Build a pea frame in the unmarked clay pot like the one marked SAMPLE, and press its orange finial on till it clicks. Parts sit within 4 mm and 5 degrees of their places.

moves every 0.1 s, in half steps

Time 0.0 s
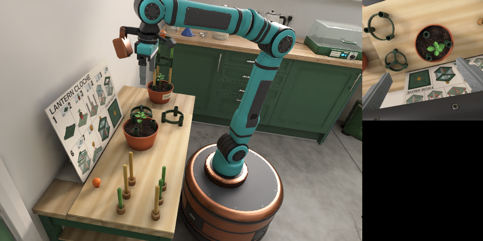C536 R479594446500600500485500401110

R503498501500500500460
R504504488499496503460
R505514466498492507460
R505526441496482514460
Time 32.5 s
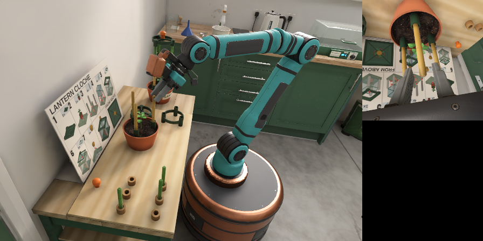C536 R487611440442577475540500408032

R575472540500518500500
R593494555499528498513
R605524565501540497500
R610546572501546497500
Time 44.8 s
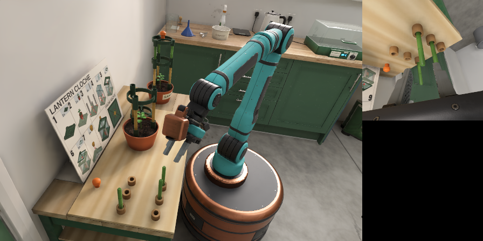C536 R505633382459578452577501436036

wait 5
R501496502
hold
hold
hold
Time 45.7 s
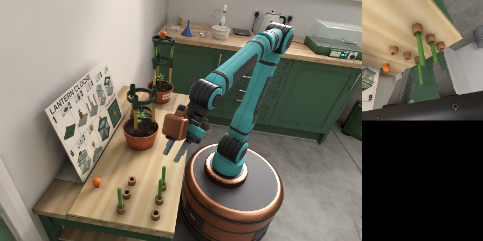C536 R505633382459577452577500436036

R495512491
R485528482
R478544472
R474550469
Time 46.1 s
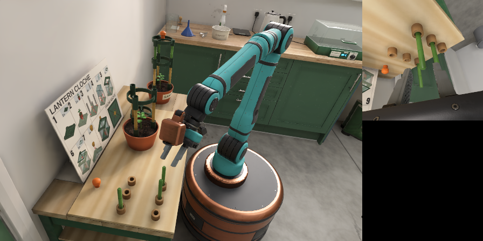C536 R502637380459577452577500436036

R477546470
R481536477
R488526483
R492516490
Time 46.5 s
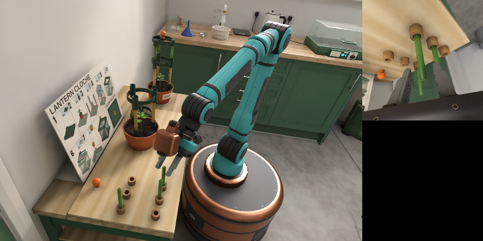C536 R499643376459577452577500436036

R496508495
hold
hold
hold
R503498501499500498464
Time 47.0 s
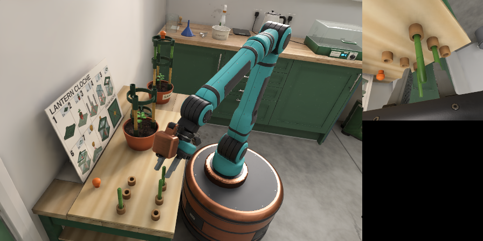C536 R499644375459577452577500436036

hold
hold
hold
hold
hold
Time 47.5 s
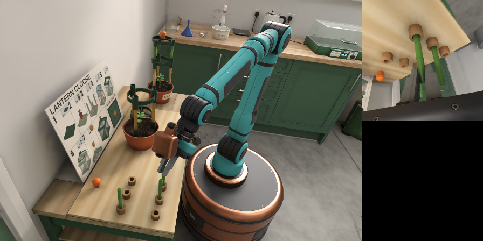C536 R499644375460578451577500436010

R503474501
R501448502
R499414509501504502500
R494390519501508502500
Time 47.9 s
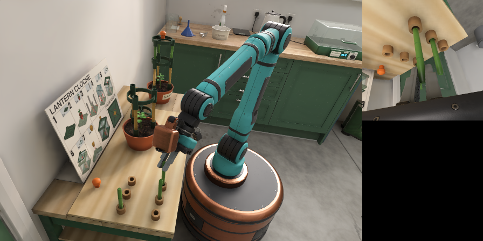C536 R499637376459578452576500435010

R488374538500512500500
R479364556500516500500
R472364573500520500500
R465368584501524502500
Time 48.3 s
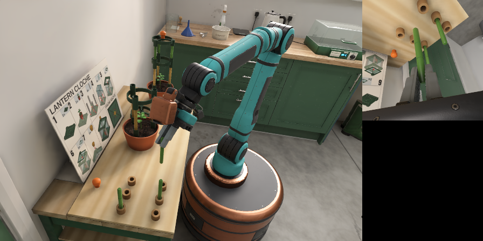C536 R495617384456578455570500429010

R461372594501526502500
R458378599501528502500
R452384606500528500500
R449390611500530500500
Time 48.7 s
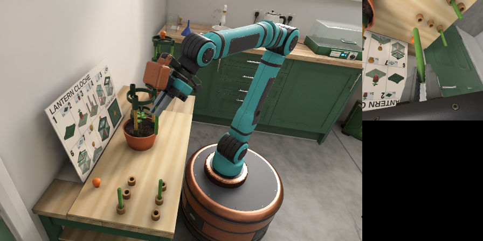C536 R488599399450578462560499420010

R446396614500530500500
R443402617501530502500
R438410621501528502500
R433418625503528501500
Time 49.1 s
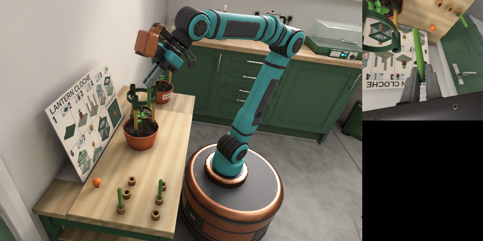C536 R479584417445578470547499412010

R427430627503526501500
R424442628502524499500
R425464621500522500500
R431484606501518502500
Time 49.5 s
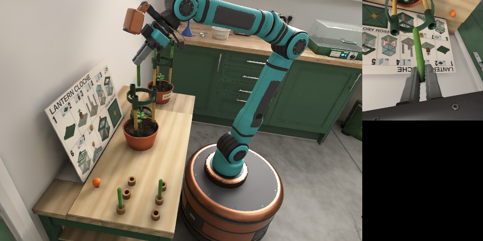C536 R468575436442578477536499407010

R449506579
R467520552503508501500
R483522525
R493514511
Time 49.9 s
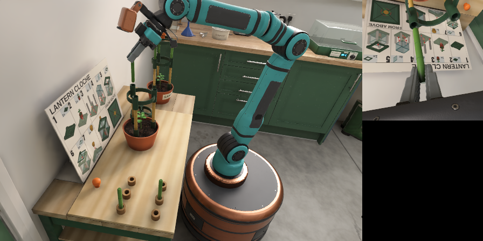C536 R462578444440578480532500405010

hold
hold
hold
R502500499
R502504499
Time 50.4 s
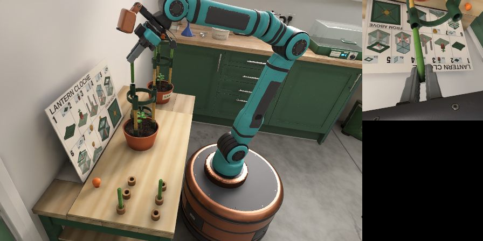C536 R462578444440578480531500405010

R502506499498500501500
R502510499
R502512499
R503514501
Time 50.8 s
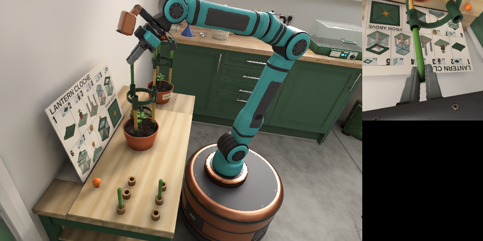C536 R462580444440578480531499405010

R503514501
R503514501
R502514499
R502514499
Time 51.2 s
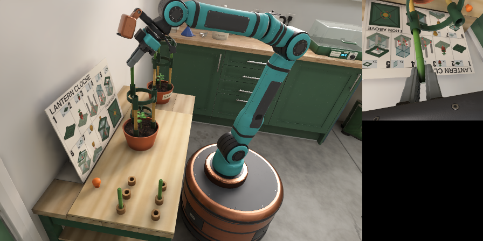C536 R462583444440578480531499405010

R502514499
R503514501
R503512501
R503512501
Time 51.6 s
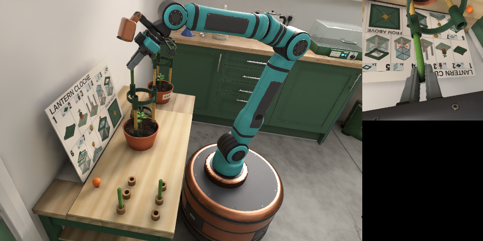C536 R462585444440578480531499405010

R504514501
hold
hold
R502498499
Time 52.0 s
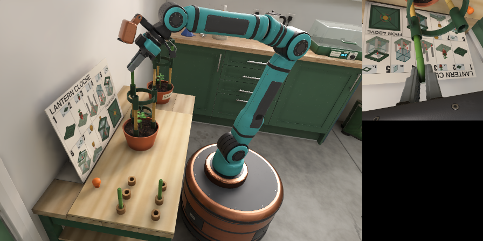C536 R462587444440577480531499405010

hold
hold
hold
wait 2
R503498501500500500522
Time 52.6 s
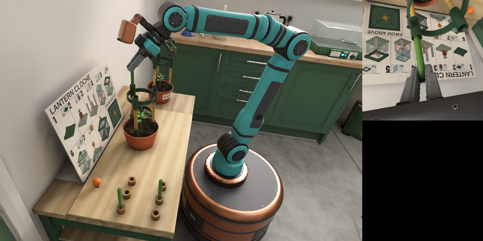C536 R462587444440578480531499405010

hold
hold
hold
R504496501
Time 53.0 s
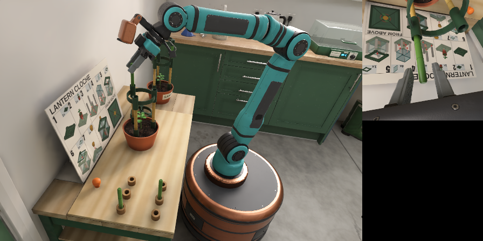C536 R462587444440578480531499405032

R514482504
R528466507
R541454507
R547454503500498500500
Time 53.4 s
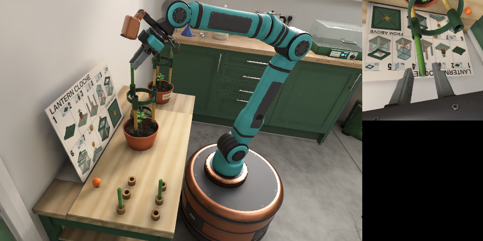C536 R466582445440578480531499405032

R552472480500494500500
R558494454500490500504
R565522425500486500500
R571546399500480500500
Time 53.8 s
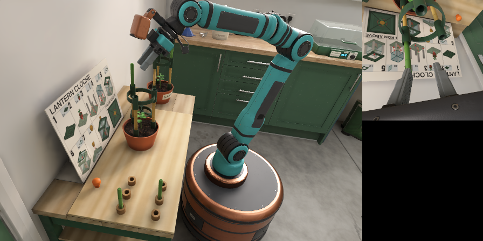C536 R474582438441578477536500407036

R570564385500476500500
R569574375500472500500
R566580373500470500500
R566584372498468501500
